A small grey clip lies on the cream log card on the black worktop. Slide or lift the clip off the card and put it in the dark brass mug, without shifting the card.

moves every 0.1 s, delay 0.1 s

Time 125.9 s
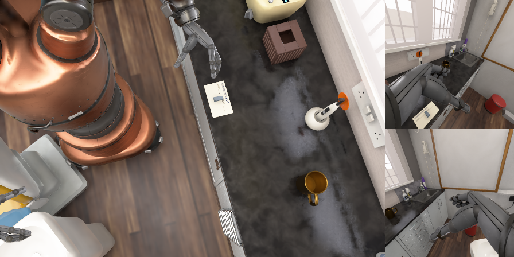C577 R404694250582554517526491404081t513490603i518589604m503590605r489590602e325610291 L500700338476553419403494524081t513510603i518411604m503411605r489410602e475602377

hold
Lm500501500
Li498500500m500516499r500509501
Li496500500m500537488r500536496
Li496500500m501548468r502554473
Li497500500m502537463r502545457
Lm502517472r502523461
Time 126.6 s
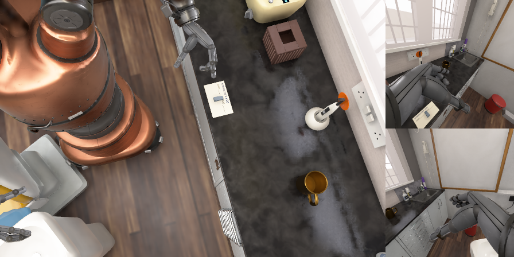C577 R404694250582554517526491404081t513490603i518589604m503590605r489590602e325610291 L500700338476553419403494524061t513510603i513411604m505462573r491466571e475602377

hold
Lm500502494r500501493
Lm500500496r500499496
R500502500 L500502500r500499497
R500507500e500507500 L500507500e500507500
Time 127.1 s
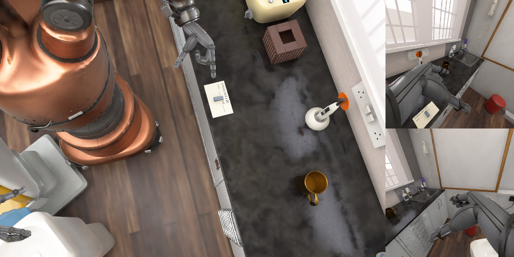C577 R404694250582554517526491404081t513490603i518589604m503590605r489590602e325610290 L500700338476553419403494524061t513511603i513411604m505463563r491466556e475603377

R500513500e500514501 L500513500e498514500
R500519500e500519501 L500519500e499519500
R500523500e500523498 L500523500e503523500
R500525500e500524497 L500525500e505525500
R500523500e500523498 L500524500e504523500
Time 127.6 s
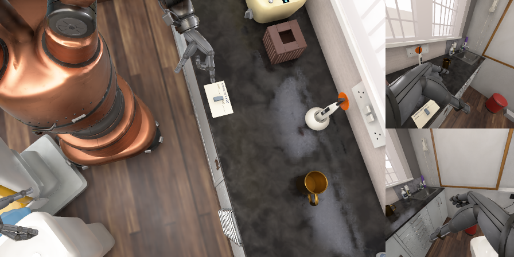C577 R404707250582554517526491404081t513490603i518589604m503590605r489590602e325621290 L500713338476553419403494525061t513511603i513411604m505463563r491466556e476614377

R500521500e500521499 L500521500e501521500
R500520500e500520500 L500519501e500520500
R500519500e500519501 L499519501e499519500
R500519500e500519501 L500519500e499520500
R500519501e500519501 L500520500e500520500
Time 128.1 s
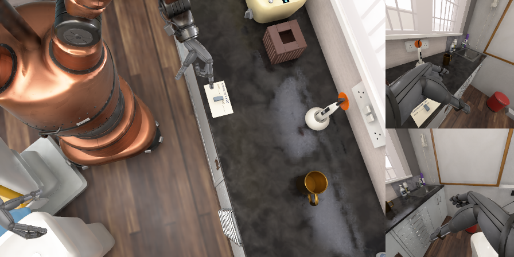C577 R404718250582554517526491404081t513490603i518589604m503590605r489590602e325632289 L500724338476553419403494525061t513511603i513411604m505463563r491466556e476625377

R500519501e500520500 L500520500e500520500
R500519500e500520500 L500519500e499520500
R499520500e500520500 L500519500e499520500
R499517500e500518502 L500517500e497517500
R500511500e499513505 L500511500e492512500
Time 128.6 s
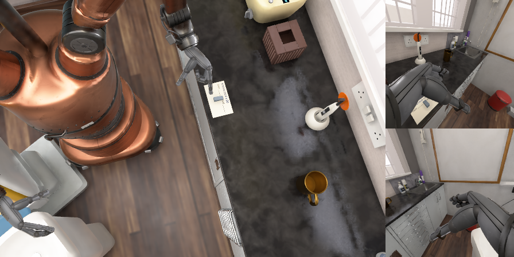C577 R403728250582554517526491404081t513490603i518589604m503590605r489590602e325643290 L500734338476553419403494524061t513511603i513411604m505463563r491466556e476636377

hold
hold
hold
hold
hold
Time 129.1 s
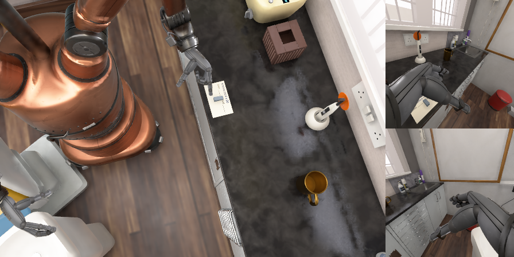C577 R404729250582554517526491404081t513490603i518589604m503590605r489590602e325645291 L500734338476553419403494524061t513511603i513411604m505463563r491466556e474637377

hold
Le502501496
Le503502492
L500501500e503502490
Le503502489
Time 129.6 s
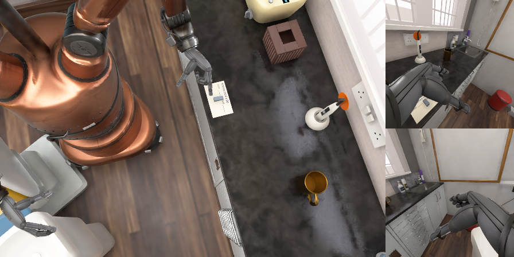C577 R404729250582554517526491404081t513490603i518589604m503590605r489590602e325645291 L500735338476553419403494525061t513511603i513411604m505463563r491466556e475638374

Le503502488
L499500500e504502487
Le504502486
Le504503485
Le505504483
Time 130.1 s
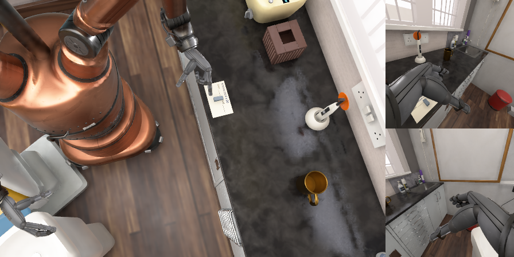C577 R404729250582554517526491404081t513490603i518589604m503590605r489590602e325645291 L500735338476553419403494525061t513511603i513411604m505463563r491466556e477639367

Le505505481
Le506507478
Le507509474
Le508511471
L501501500501499502500t500490501i500510501e504509475
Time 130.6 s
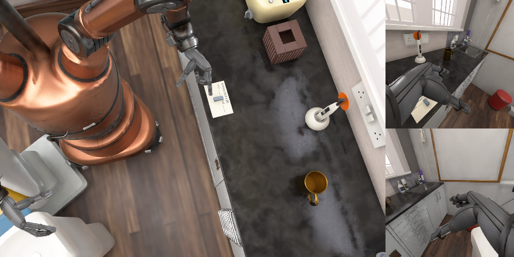C577 R404729250582554517526491404081t513490603i518589604m503590605r489590602e325645291 L500735338476553419403494524061t513510603i513411604m505463563r491466556e481643354

L502503501504497506500t500488501i500511501e496500486
L504504502507494509500t500487501i500515501
L506504503510491513500t500488500i500513500
L507505503512488515500t500488500i500513500
L506505503513486516500t500487500i500512500e473484492
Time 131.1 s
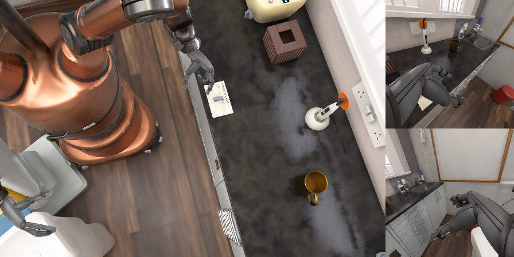C577 R403729250582554517526491404081t513490603i518589604m503590605r489590602e325645291 L503737339476560423404473509033t513493605i513431605m505463563r491466556e473637350

L505506504513484516500t500489500i500505500e475490482
L505506503514483516500t500492500i500505500e477496473
L503507503514482514500t500501500i500503500r500500499e478501465
L502508502514481512500t501492498i501514497m500500498r500500498
L501510501515480510500t500498500i500503500m500500499r500500499
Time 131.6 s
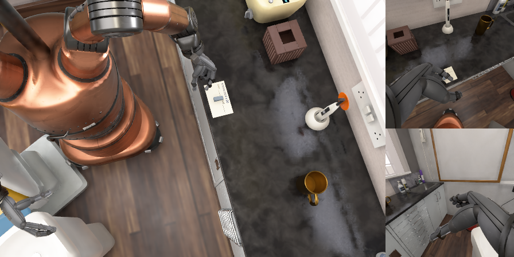C577 R404729250582554517526491404081t513490603i518589604m503590605r489590602e325645291 L505742341482573434422449465014t513481604i514445604m505463562r491466555e460636335

L500512500515479508500t501487498i501510498m500500498r500500499
L499515500515478505500t499501500i499495501m500500501r500500501
L499517499514478502500
L498518497514477498500t499505501
L497518497513477495500t500503501
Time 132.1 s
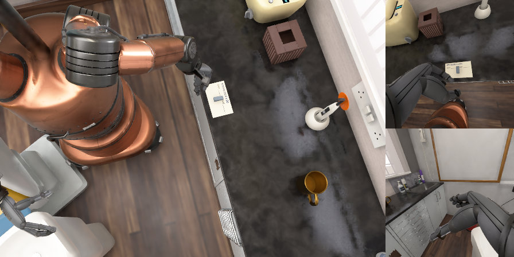C577 R404729250582554517526491404081t513490603i518589604m503590605r489590602e325645291 L505750341499587450445458427014t513479604i513442605m505463562r491466555e449645314

L496519498512477492500
L495519499511477490500
L496518500509478488500
L497518501509479487500
L499517502508479486500
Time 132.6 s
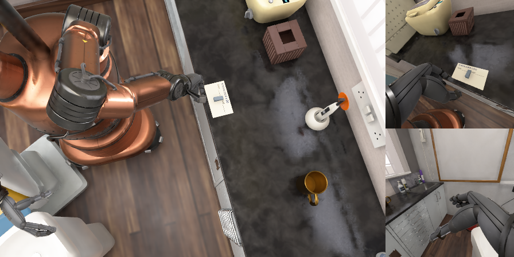C577 R403729250582554517526491404081t513490603i518589604m503590605r489590602e325645291 L504761342533591476477483404016t513481605i513441605m505463562r491466556e442656302

L501515502507480484500e508516491
L502514501507480483500e508521489
L503514500507481482500e507527486
L502514501506482483500e505530486
L501512501505485485500
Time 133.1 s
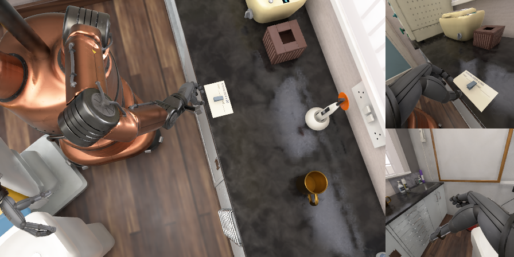C577 R404729250582554517526491404081t513490603i518589604m503590605r489590602e325645291 L506769343564577505511498401016t513481605i513441605m505463562r491466556e445669295

L501510500504489488500
L500507499503492491500
L500504500502495494500
hold
hold
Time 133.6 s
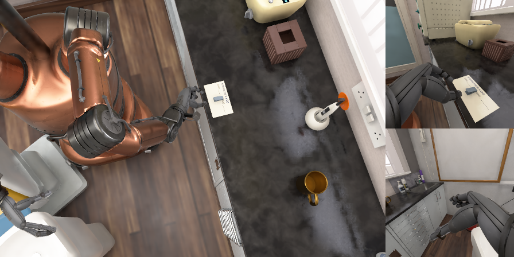C577 R404729250582554517526491404081t513490603i518589604m503590605r489590602e325645291 L507772343573566518524500403016t513481605i513441605m505463562r491466556e446678292

hold
L507503502
L515508504500499501500
L520515505499498501500
L522519505499498500500
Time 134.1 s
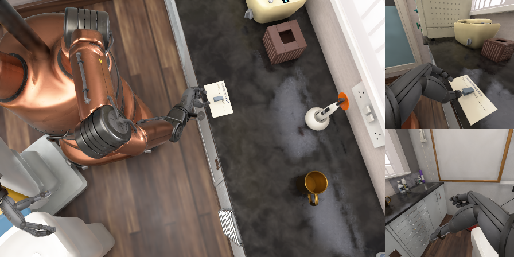C577 R404729250582554517526491404081t513490603i518589604m503590605r489590602e325645291 L512775345572566519526500403016t513481605i513441605m505463562r491466556e451681292

L518518505
L512516504
L507512502
L504507501
L502503501
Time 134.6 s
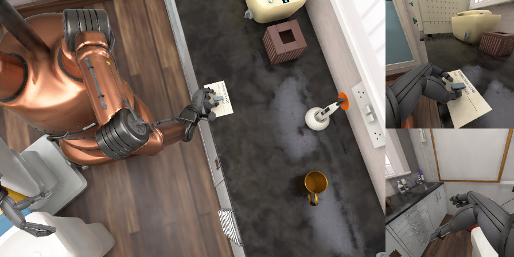C577 R404729250582554517526491404081t513490603i518589604m503590605r489590602e325645291 L519783346572566520526500404016t513481605i513441605m505463562r491466556e458690293

hold
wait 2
L500499500
L500498500t500493500i500504500
hold
hold
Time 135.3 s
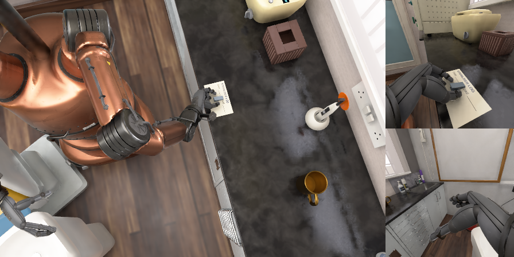C577 R404729250582554517526491404081t513490603i518589604m503590605r489590602e325645291 L519783347572566520526500404013t513478605i513443605m505463562r491466556e458690293

Lt500495500i500504500
Lt500495500i500504500
Lt500495500i500504500
Lt500495499i501504500
Lt500497499i500503499
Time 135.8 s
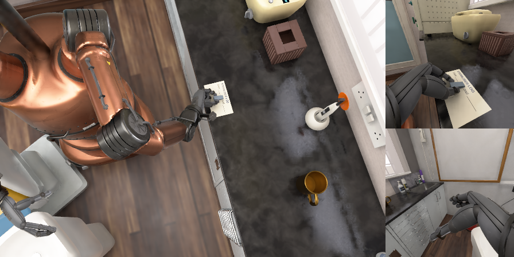C577 R404729250582554517526491404081t513490603i518589604m503590605r489590602e325645291 L519783346572566520526500404004t513471605i513447605m505463562r491466556e458690293

Lt500493498i501507498m500500497r500500498
hold
Lt500492498i501507498r500500497
Lt501493498i501505499m500500497
Lt501496499i501504499r500500498
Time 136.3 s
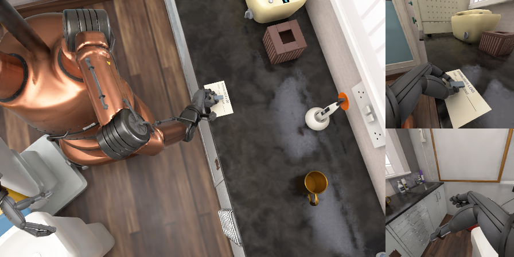C577 R404729250582554517526491404081t513490603i518589604m503590605r489590602e325645291 L519783346572566520526500404002t512470605i513449605m505463560r491466553e458690293

Lm500500497r500499498
Li500504499
L500499500m500500499
L500493500
L501486499
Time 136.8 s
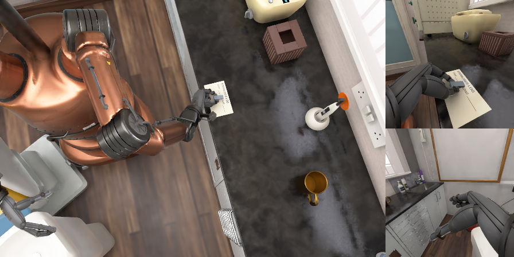C577 R404729250582554517526491404081t513490603i518589604m503590605r489590602e325645291 L519782346572566520526500404002t513470605i513448605m506463557r491465551e458688293

L505479495500504501500
L510474491500508501500
L517470485501513501500e485480500
L523469480501517502500e484482500
L527472475501518502500e488485501
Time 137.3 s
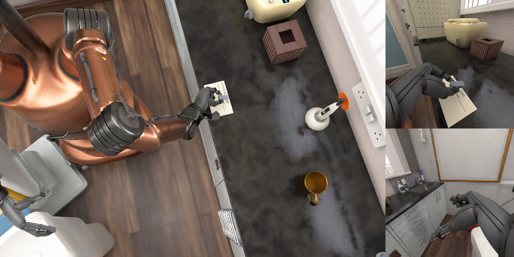C577 R403729250582554517526491404081t513490603i518589604m503590605r489590602e325645291 L526767340573568506508501400002t513470605i513448605m506463557r491465551e452677294

L530476473501518502500
L532480472501518501500
L532483472501518501500
L532485471502518502500
L533486470502518501500
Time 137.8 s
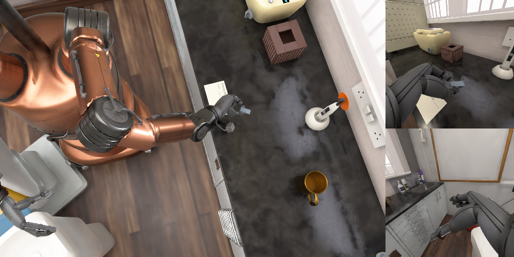C577 R403729250582554517526491404081t513490603i518589604m503590605r489590602e325645291 L543757323569571484474504404002t513470605i513448605m506463557r491465551e451673295

L533488470501518501500e499516494
L534489470501518501500t501495498i501505498e496530489
L534490471502518501500t501494498i501506498e492547485
L534492470502518501500t501493498i501507498m500500499r500499499
L534494468502518501500t501492498r500499498
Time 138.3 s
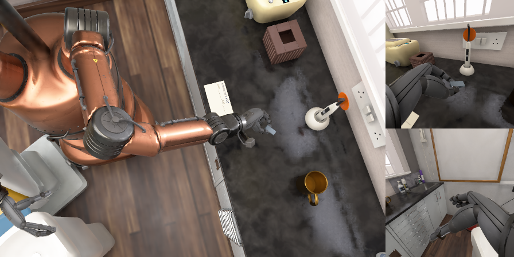C577 R403729250582554517526491404081t513490603i518589604m503590605r489590602e325645291 L562751306558573464442506418002t513470604i513449605m506463556r491465551e451691290

L534495468501518500500m500500498
L535495469501518500500
L535496468501518500500i501507498r500500499
L535498469501518500500
L535500470501518500500
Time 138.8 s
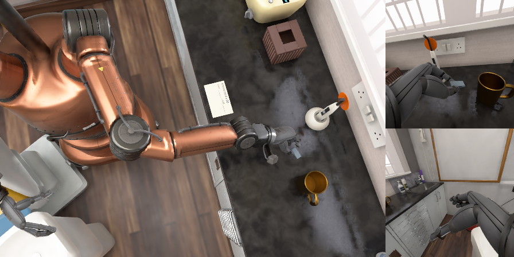C577 R403729250582554517526491404081t513490603i518589604m503590605r489590602e325645291 L578749289544575451420508440001t513470604i513449605m506463555r491464549e465702295

L531501474501515499500
L525502478501512499500
L518502484500509499500
L513501490499506499500
L506501495499503500500t501494498i501506498e509507507
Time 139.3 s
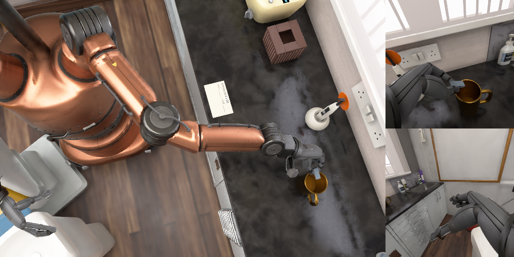C577 R404729250582554517526491404081t513490603i518589604m503590605r489590602e325645291 L592751277531576443408510462001t513470604i513449605m506463555r491464548e479706305

L502500499500501500500t501496499i501504499m500500501r500500501
hold
Lm500500502r500501502
hold
hold
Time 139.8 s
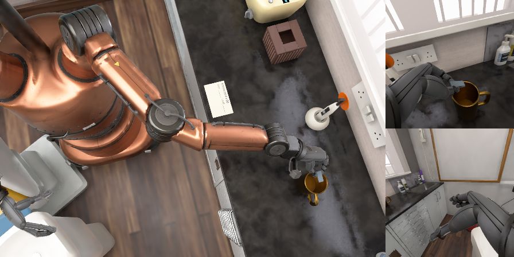C577 R404729250582554517526491404081t513490603i518589604m503590605r489590602e325645291 L593751276531576443407510463002t513470605i513448605m506463556r491465550e480707306

L502501495
L504503490499501500500
L504510490
L503517493
L501518496
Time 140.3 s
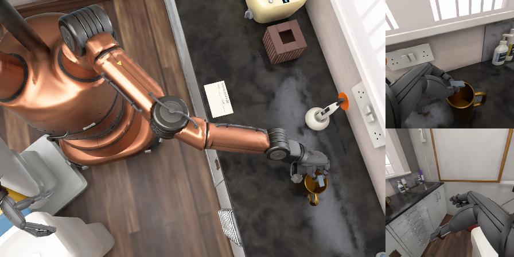C577 R404729250582554517526491404081t513490603i518589604m503590605r489590602e325645291 L594755272530576442407510464002t513470605i513448605m506463557r491465550e483710309

L500515499
L500510500
L500507500
hold
hold
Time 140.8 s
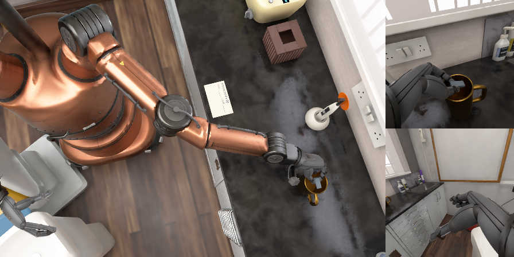C577 R404729250582554517526491404081t513490603i518589604m503590605r489590602e325645291 L594761272530576442407510464002t513470605i513448605m506463557r491465550e484714311

L500499500
hold
Lt500497499i500504499
Lt500499500i500501500
Lt500501500i500499500
Lt500503500i500497500
Lt500504500i500496500
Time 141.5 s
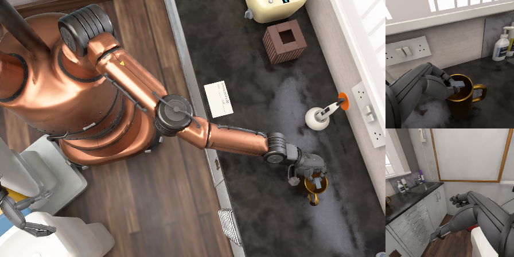C577 R404729250582554517526491404081t513490603i518589604m503590605r489590602e325645291 L594761272530576442407510464004t513471605i513447605m506463557r491465550e484714311

hold
Lt500504500i500499500m500500502r500500502
Lr500501503
L500498500m500499503r500501504
L500492500m500500502
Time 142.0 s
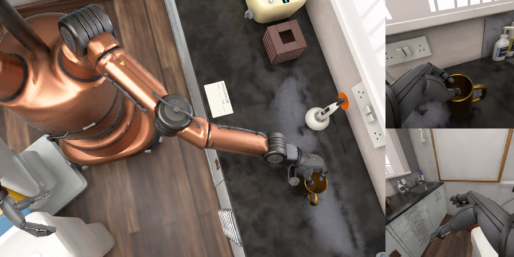C577 R404729250582554517526491404081t513490603i518589604m503590605r489590602e325645291 L594761272530576442407510464010t513476605i513444605m506463558r491466552e484713311

L499484501r500500502
L496474502m500500502
L493466504499500500500t500506500i499495500e486478486
Re500499500 L486463508497500501500t500518500i499483500e481476482
L480464512495500501500t500522500i500478500m499500501e476473480
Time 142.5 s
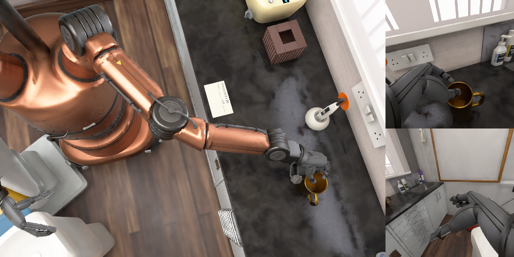C577 R404729250582554517526491404081t513490603i518589604m503590605r489590602e325645290 L592748273530575441407509464014t513479605i513442605m506463561r491466555e479703304

L472471516494501502500i500482500e472475480
L468477520494501502500t500510499m500501501e470478482
L468484520494501502500
L471491518495500502500
L477495514497500501500
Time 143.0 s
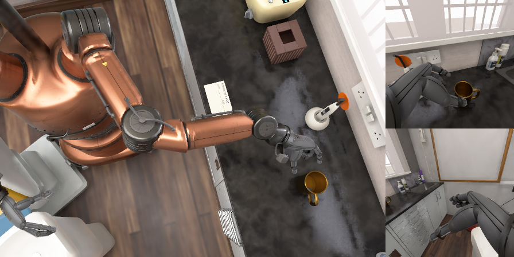C577 R403729250582554517526491404081t513490603i518589604m503590605r489590602e325645290 L575734283527568432407502464045t513500604i513421606m505464562r491466555e464692295

L484498510498501501500
L492499505
hold
hold
hold
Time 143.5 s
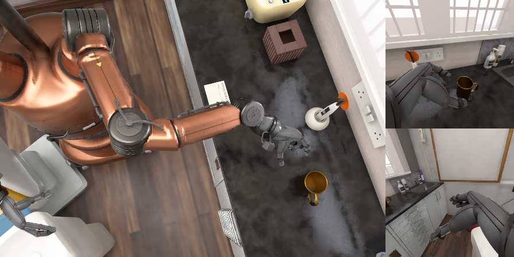C577 R404729250582554517526491404081t513490603i518589604m503590605r489590602e325645290 L570733285526567430406500465045t513500604i513421606m505464562r491466555e461691294

hold
hold
hold
hold
hold
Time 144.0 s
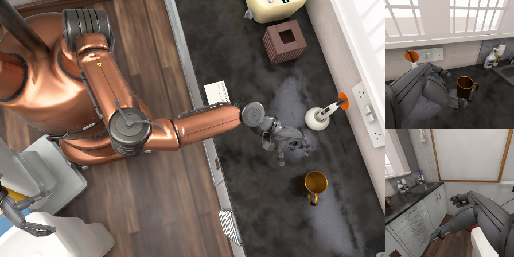C577 R404729250582554517526491404081t513490603i518589604m503590605r489590602e325645290 L570733285526567430406500465045t513500604i513421606m505464562r491466555e461691294

hold
hold
hold
hold
hold
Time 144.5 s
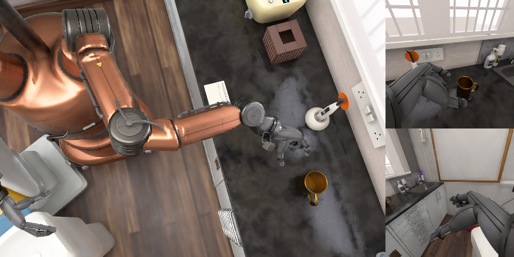C577 R404729250582554517526491404081t513490603i518589604m503590605r489590602e325645290 L570733285526567430406500465045t513500604i513421606m505464562r491466555e461691294

done
